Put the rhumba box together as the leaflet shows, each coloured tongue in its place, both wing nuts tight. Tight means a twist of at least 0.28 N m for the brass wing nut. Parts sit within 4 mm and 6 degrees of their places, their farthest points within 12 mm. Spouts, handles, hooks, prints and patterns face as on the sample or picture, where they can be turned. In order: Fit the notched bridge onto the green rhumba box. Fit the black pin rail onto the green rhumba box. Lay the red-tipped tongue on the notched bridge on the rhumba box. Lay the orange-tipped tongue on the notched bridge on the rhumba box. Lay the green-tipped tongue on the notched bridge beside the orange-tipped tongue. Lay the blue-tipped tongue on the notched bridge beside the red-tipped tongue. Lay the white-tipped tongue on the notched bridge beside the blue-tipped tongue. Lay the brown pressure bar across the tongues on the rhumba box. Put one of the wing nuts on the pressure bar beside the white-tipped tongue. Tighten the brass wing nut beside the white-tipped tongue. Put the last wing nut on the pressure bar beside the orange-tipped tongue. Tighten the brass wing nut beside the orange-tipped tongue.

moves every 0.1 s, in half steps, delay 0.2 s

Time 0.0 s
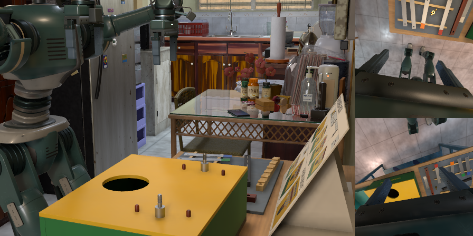C513 R438532562500600499539501592110e392490505 L487542623500600499460499408110e491500697

hold
B501500504
B503499513
B507497526
B510495539
B513495549
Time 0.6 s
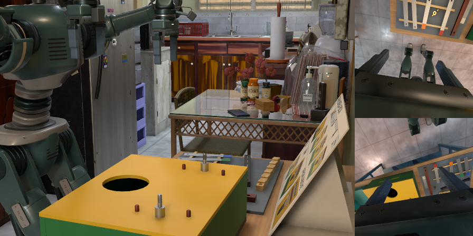C513 R440532563500600499536501593110e394490505 L488541625500600499463499407110e490500699

B515494558
B517493566
B518493571
B519493573
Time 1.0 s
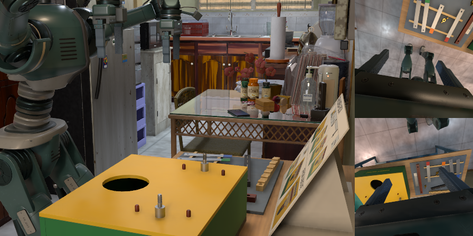C513 R456532568500600499521501598110e417490504 L493542637500600499479499402110e483500709

B519493573
B519493571
B517494567
B515494560
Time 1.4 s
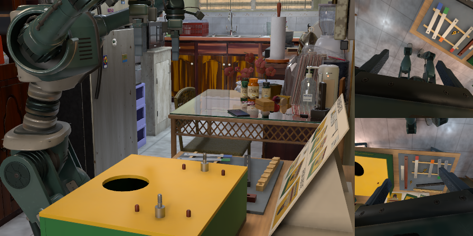C513 R477532582500600499495501600110e460490511 L496542658500600499504499400110e466500727

B513495552
B511496541
B508497529
B504498516
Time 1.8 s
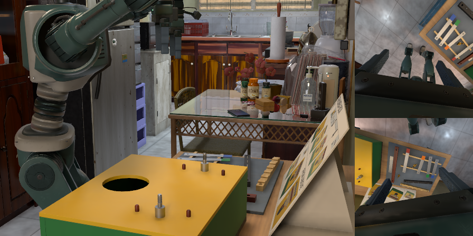C513 R488532592500600499480501598110e479490518 L495542670501600499519499402110e457500733

hold
hold
hold
hold
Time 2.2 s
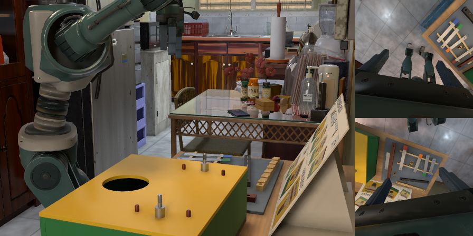C513 R490532595500600499476501597110e487490522 L494542674501600499523499403110e452500736

R516514499500502500460
R534530497500506500460
R556550496500520500460
R572564496500536500460
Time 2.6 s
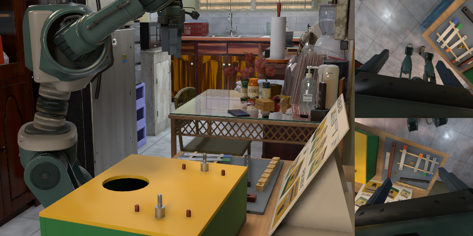C513 R494535595500600500478501598099e488492522 L494542674501600499523499403110e452500736

R580572496500556500460
R582572495500572498460e512522505
R580572494500578498464e513518509
R580572494500580498500e517522513
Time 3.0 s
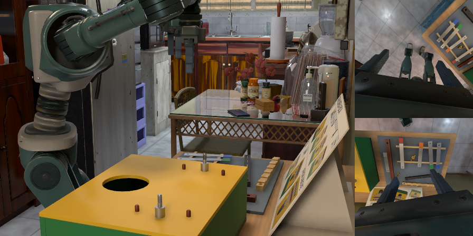C513 R508548594499600500511500599068e490498522 L494542674501600499523499403110e452500736

R580572496500580498500e519524517
R580572496500580498500e522524522
R580572496500580498500e522524526
R580572496502580498500e525526532
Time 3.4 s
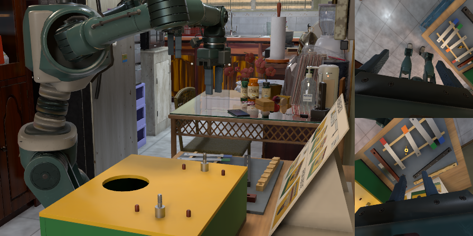C513 R528566593500600499571501570036e495504526 L494542674501600499523499403110e452500736

R580572496502578498500
R580574496500580498500
R578574496500580498500
R578574498500576498500
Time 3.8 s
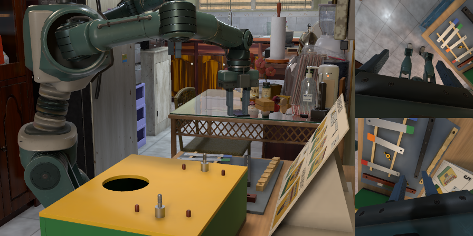C513 R543580591499600500597501525036e500509532 L494542674501600499523499403110e452500736

R576576498502562498500
R572574498502544498500
R554556500500526498500
R532536501500510498500
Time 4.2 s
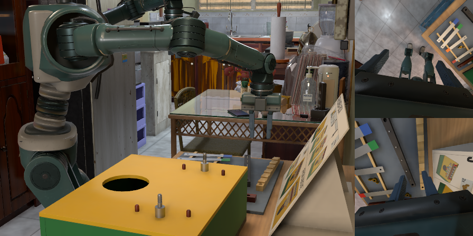C513 R560597590499600500597501474036e505518543 L494542674501600499523499403110e452500736

R514518501
hold
hold
hold
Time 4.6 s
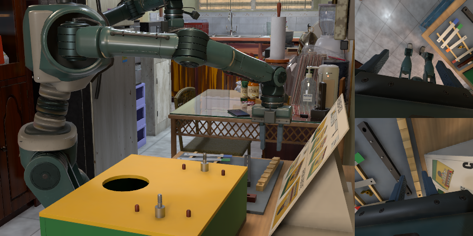C513 R566604590500600500594500467036e507526551 L494542674501600499523499403110e452500736

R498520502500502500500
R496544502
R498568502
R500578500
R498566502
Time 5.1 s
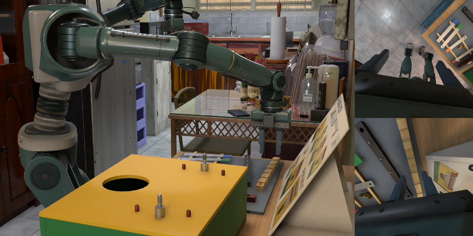C513 R566609590500600500594500466036e507528552 L494542674501600499523499403110e452500736

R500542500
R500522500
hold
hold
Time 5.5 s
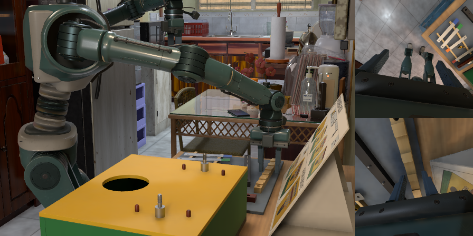C513 R566623591500600500594500466036e507537557 L494542674501600499523499403110e452500736

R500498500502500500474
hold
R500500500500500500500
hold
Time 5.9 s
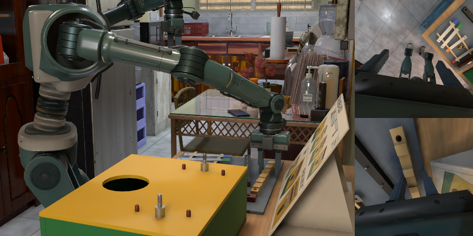C513 R566624591500600501594500466029e507537556 L494542674501600499523499403110e452500736

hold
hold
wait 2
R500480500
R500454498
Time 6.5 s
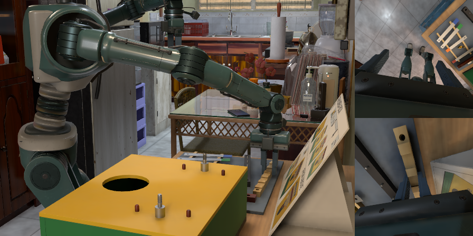C513 R566624591500600500594500466019e507537557 L494542674501600499523499403110e452500736

R493424489e503444462
R484402479e498430444
R471396458e486428423 Le500500500
R459400439
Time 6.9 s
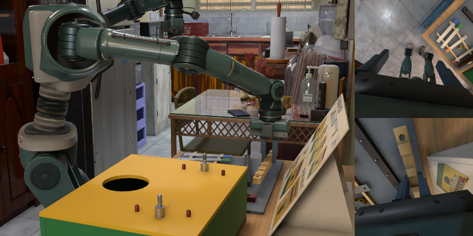C513 R564608588500600500594500466019e507526548 L494542674501600499523499403110e452500736

R448412422
R439422413
R434434405
R432444401
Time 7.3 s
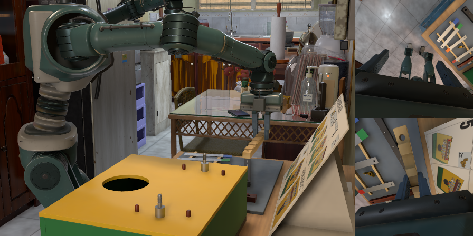C513 R555590575501600500594499466019e501516532 L494542674501600499523499403110e452500736

R430454397
R427462393
R425468394
R425474392
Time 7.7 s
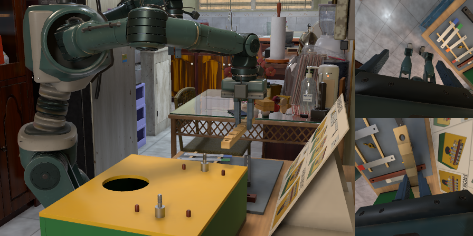C513 R539579553501600501594499466019e483512510 L494542674501600499523499403110e452500736

R425480390
R425486392
R425492392498498502500
R425498388e398554480
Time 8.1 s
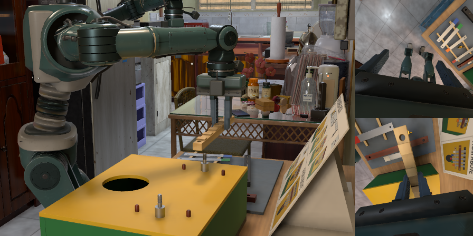C513 R523573530501600501594499466019e460519494 L494542674501600499523499403110e452500736

R425508390e401556490
R425520394e408550499
R432536403e416540505
R445548420e434526507
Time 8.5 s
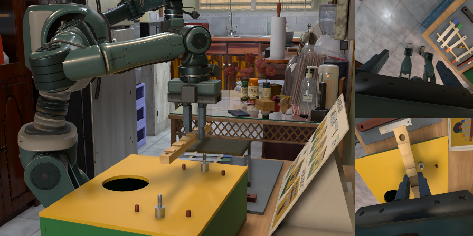C513 R506574507501600500594499467019e437531490 L494542674501600499523499403110e452500736

R466548449e456514506
R484538477e480508504
R495522490
hold
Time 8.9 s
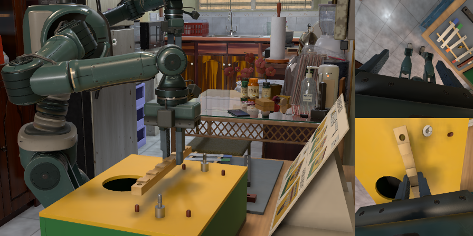C513 R496583493500600500594500467019e422537491 L494542674501600499523499403110e452500736

hold
hold
R500502502
R498506502
R498510502
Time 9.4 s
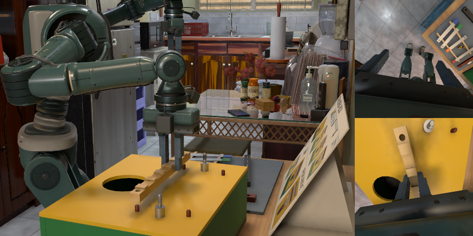C513 R496585492500600500594499467019e421538491 L494542674501600499523499403110e452500736

R500510502
R500510500
R500510500
R500510500
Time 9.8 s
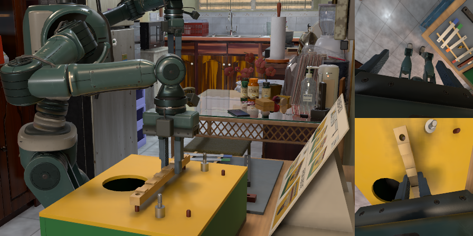C513 R496587492500600500594499467019e421538491 L494542674501600499523499403110e452500736

R500510500
R500512500
R500516500
R500520500
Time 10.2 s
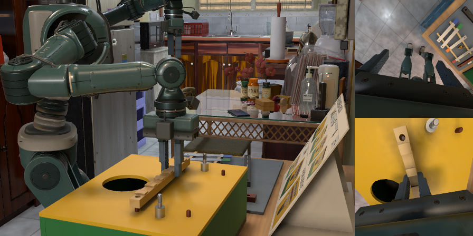C513 R496588492500600499594499467019e421537491 L494542674501600499523499403110e452500736

R500522500
R500520500
R500518500
hold
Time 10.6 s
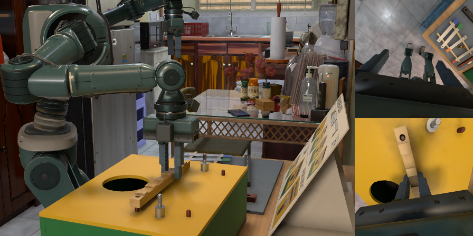C513 R496590492500600498594499467019e421537491 L494542674501600499523499403110e452500736

hold
R500520500
R500524500
R500528500
R500532500
R500534500e498508502
Re498508502
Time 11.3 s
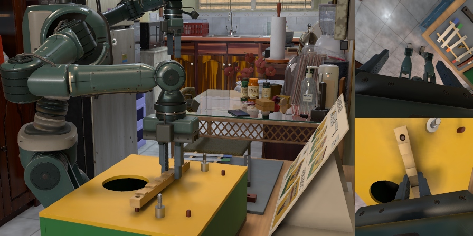C513 R496590492501600498594499467019e421537491 L493542674501600499523499403110e452500736

hold
hold
R500532498504502502500
R498532498
R498534498504502502500
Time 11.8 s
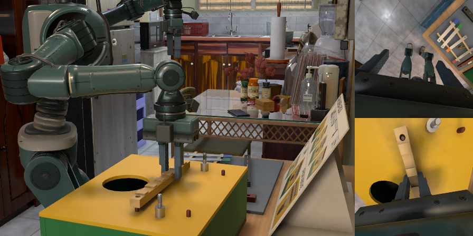C513 R496590492501600499594499467019e421537491 L493542674501600499523499403110e452500736

R498538498
R498540498
R498542498
R498544496
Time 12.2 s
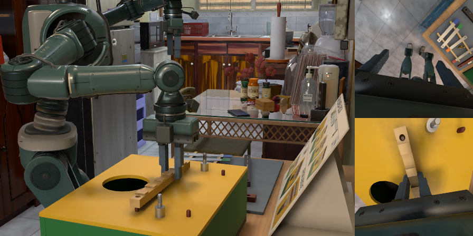C513 R496590492501600500594499466019e421537491 L493542674501600499523499403110e452500736

hold
hold
hold
hold
